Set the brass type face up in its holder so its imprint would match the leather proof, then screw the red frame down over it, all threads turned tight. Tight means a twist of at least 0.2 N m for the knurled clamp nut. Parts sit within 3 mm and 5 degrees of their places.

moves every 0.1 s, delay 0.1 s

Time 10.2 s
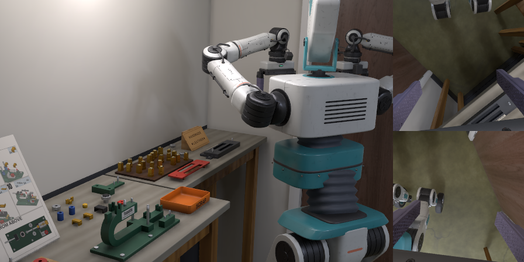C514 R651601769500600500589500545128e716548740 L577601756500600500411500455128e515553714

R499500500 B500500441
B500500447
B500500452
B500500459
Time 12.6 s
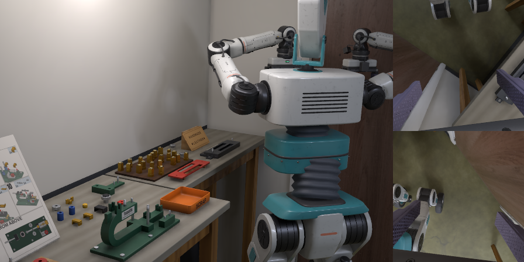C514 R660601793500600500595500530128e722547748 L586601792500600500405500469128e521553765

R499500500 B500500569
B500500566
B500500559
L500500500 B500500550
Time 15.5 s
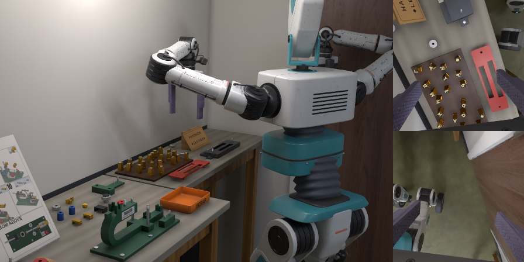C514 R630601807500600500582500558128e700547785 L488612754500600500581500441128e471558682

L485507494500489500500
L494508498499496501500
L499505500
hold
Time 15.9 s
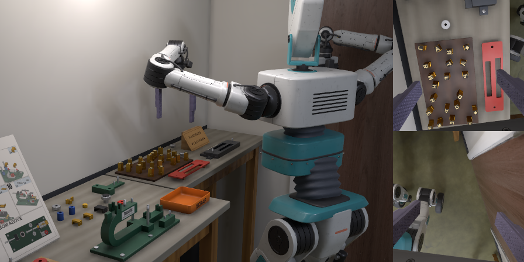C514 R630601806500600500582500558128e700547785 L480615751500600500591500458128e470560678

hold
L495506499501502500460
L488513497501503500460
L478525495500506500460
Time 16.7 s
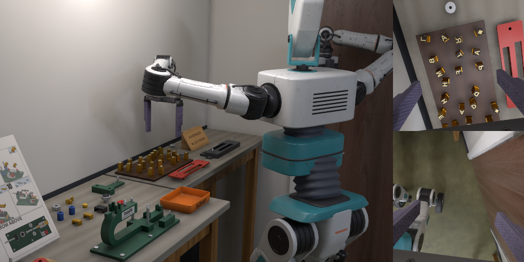C514 R630601807500600500582500558128e700547785 L467631748500600500585500447128e468568673

L475530494501507501460
L485521497501504501460e500503497
L494514498500501501460e500501499
L499506500500500501476
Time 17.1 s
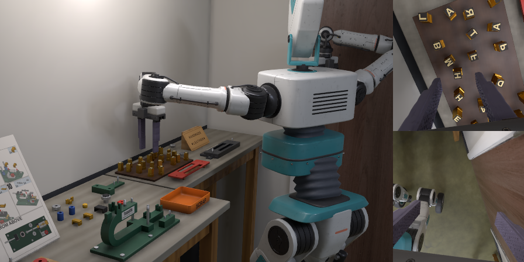C514 R630601807500600500582500558128e700547785 L456645745501600500578500438048e468573671

hold
hold
L500506500
L500513499500501500500
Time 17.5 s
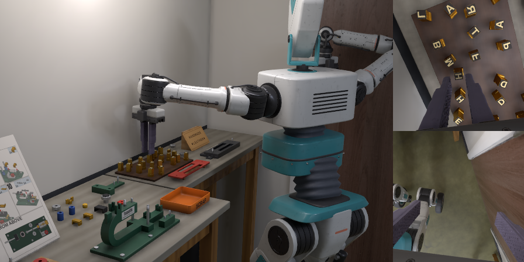C514 R630601807500600500582500558128e700547785 L455646745500600500578500438024e468573671

L500516499
L500513499500500500476
L500507500
L500502500
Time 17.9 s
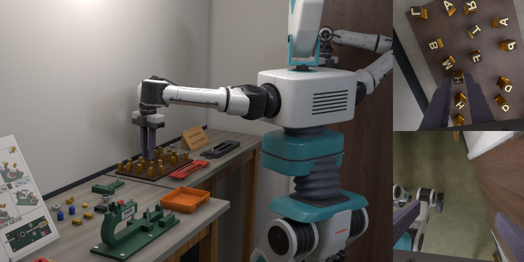C514 R630601807500600500582500558128e700547785 L455652745500600500578500437024e467575671

hold
L500500500
hold
L500499500
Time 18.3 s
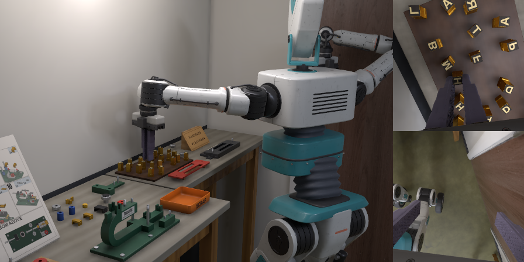C514 R630601807500600500582500558128e700547785 L455653745500600500578500437014e467575671

L500492500
L500483501
L502473501
L505469504
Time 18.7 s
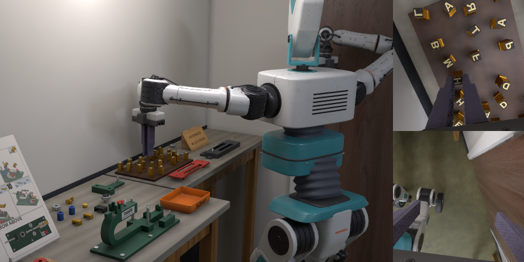C514 R630601807500600500582500558128e700547785 L455649745500600500578501437014e467574671

L515478513499499499500
L526490523499498500500
L537497532500497500500e502491530
L544499538501497500500e504491536
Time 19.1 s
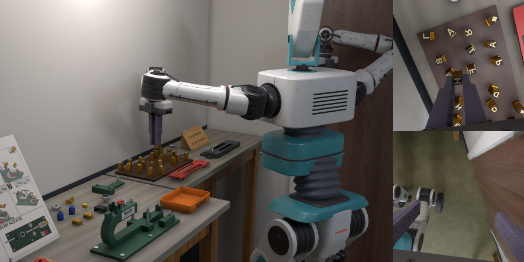C514 R630601807500600500582500558128e700547785 L464640753500600500579500439014e468571676

L546499540501497500500e507492542
L547499541500496499500
L546499540500496499500
L547500540501496500500
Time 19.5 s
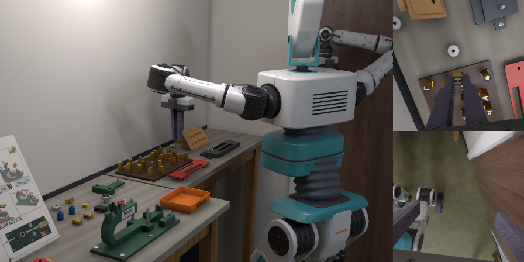C514 R630601807500600500582500558128e700547785 L485639771500600499583500444014e471567695

L547500541501496500500
L547499541501497500500
L546499540501497500500
L546499540501497500500
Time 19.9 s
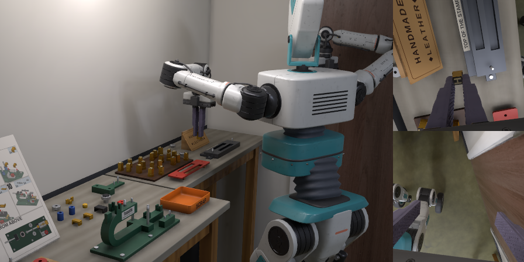C514 R630601807500600500582500558128e700547785 L506639789500600499586500448014e480567716

L545499539501496500500e536498540
L542499536501496500500
L533500530
L525503522501499500500
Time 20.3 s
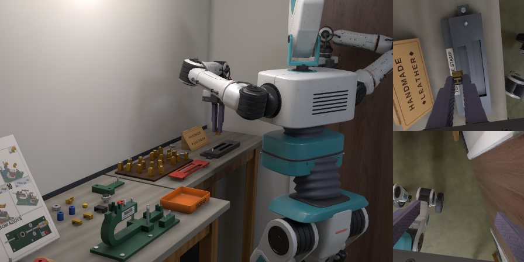C514 R630601807500600500582500558128e700547785 L525639805500600499588500453014e496567734

L513506512
L504508504
L500506501
hold
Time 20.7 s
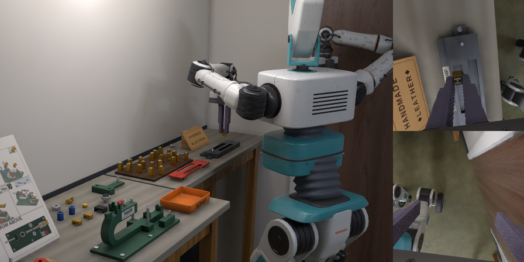C514 R630601807500600500582500558128e700547785 L530642810500600500589500454014e503569740

hold
hold
L500507499500499500500
L500515499
L500516499
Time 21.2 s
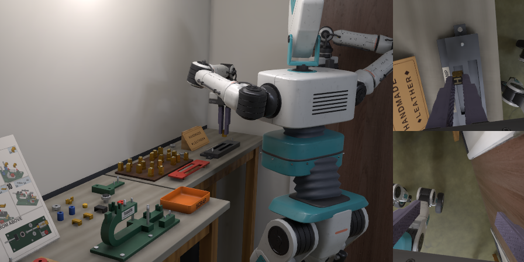C514 R630601807500600500582500558128e700547785 L530643810500600500589500454014e503570740

L500513500
L500507500
hold
hold
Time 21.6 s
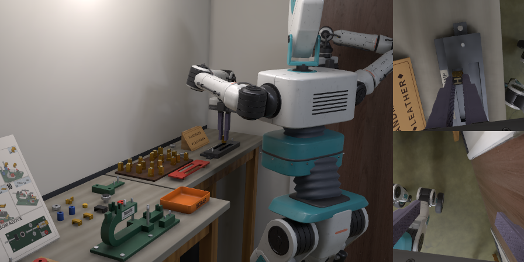C514 R630601807500600500582500558128e700547785 L530649810500600500589500455014e503572740

L500500500499500499500
L501501501
L501505501
L501507500
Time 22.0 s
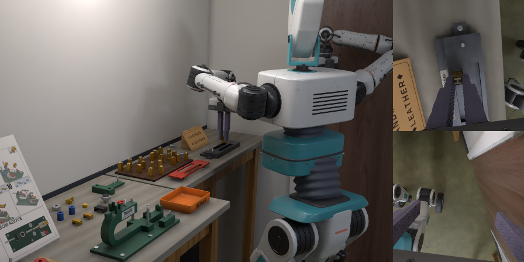C514 R630601807500600500582500558128e700547785 L530649810501600499589499455014e503573741

L501508501
L501507503
L501504503
hold
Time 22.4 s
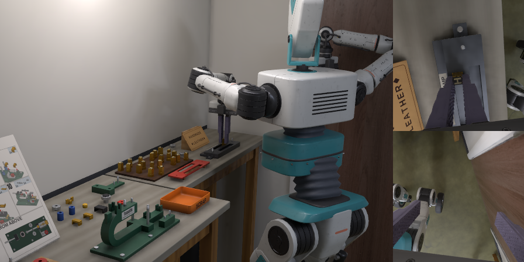C514 R630601807500600500582500558128e700547785 L531652810501600499589499455014e504575741

hold
L501501502501501500510
L501501502501501500505
hold
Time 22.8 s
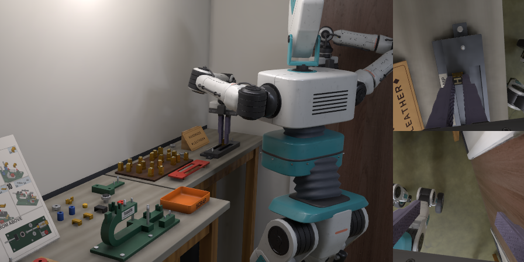C514 R630601806500600500582500558128e700547785 L531652810500600499589500454014e504575741

hold
hold
L500500500
L500498500
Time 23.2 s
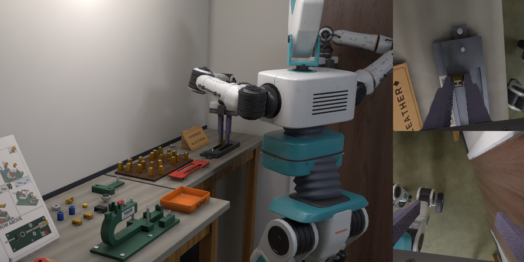C514 R630601807500600500582500558128e700547785 L531653811500600500589500454019e505575742

L500492500
L499485499500500500505
L495480497500502500500
L490478493500506500500
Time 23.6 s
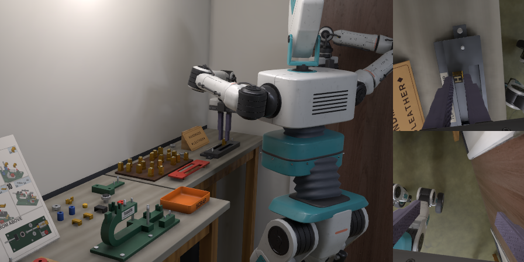C514 R630601807500600500582500558128e700547785 L530648811500600500589500453019e504573741

L478486484500512500500
L465496475500519500500
L457501468499524500500
L453501465499526500500
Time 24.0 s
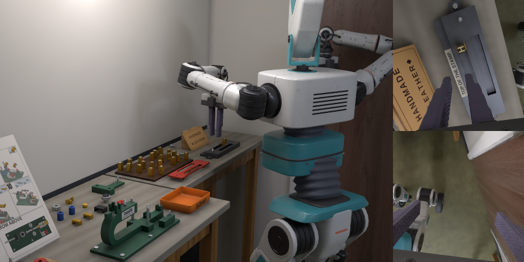C514 R630601807500600500582500558128e700547785 L521643804500600500579500438024e495570734

L451501464500527500500
L451501464500527500500
L451501464499527500500e476499461
L452501465499527500500
